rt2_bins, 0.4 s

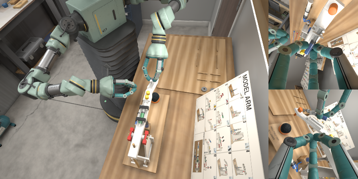R 535 -219 227, 55 76 -34, 82 -42 39, 0, tips 0 -8 146, 6 4 147, -7 4 147. L 582 -131 243, 31 -56 -77, 12 82 -56, 8, tips 0 8 147, 18 -10 147, -7 -3 146. Base. Camera 897 -456 799, -49 33 -81, 69 71 -13

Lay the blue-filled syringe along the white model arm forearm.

0 128 128 128 128 128 128 255 128 128 128 128 128 128 128 128 128 130 125 124 131 133 122 255 128 128 128 128 128 128 128 128 128 128 128 128
